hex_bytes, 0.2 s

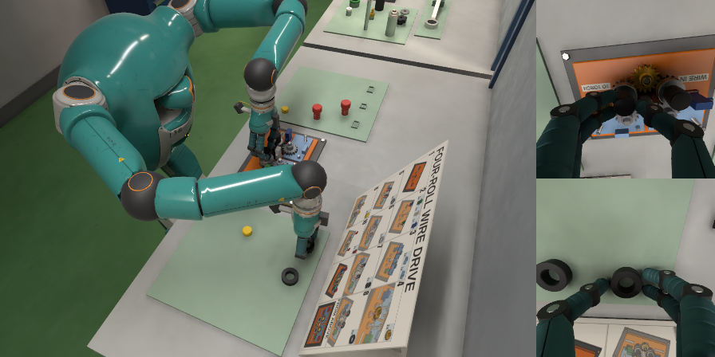R 44 769 453, 1 100 0, 31 -1 95, 41, tips 0 -30 145, 12 29 147, -12 29 146. L -47 710 712, -1 100 0, 54 0 84, 21, tips 0 20 146, 12 -18 147, -12 -19 147. Base. Camera 786, -4 76 65, 100 6 0

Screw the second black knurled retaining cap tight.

800800800800800800AD08008008008008008008008008007F380480A7F9801CD3F868007DB800800835801800822801800800800
